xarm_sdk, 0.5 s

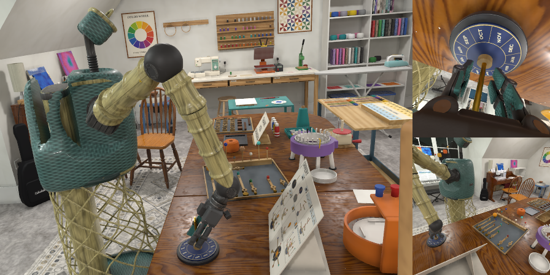R 327 -613 824, -56 10 -82, -16 -99 -1, 44. Base. Camera 132 -1646 1560, 24 92 -32, 96 -27 -8
arm.set_servo_cartesian([327.4, -612.9, 824.3, -179.6, 34.8, -9.2])
arm.set_gripper_position(333)
base.move(0.0, 0.0, 0.0)

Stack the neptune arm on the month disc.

arm.set_servo_cartesian([330.5, -604.3, 929.3, -179.7, 33.9, -7.5])
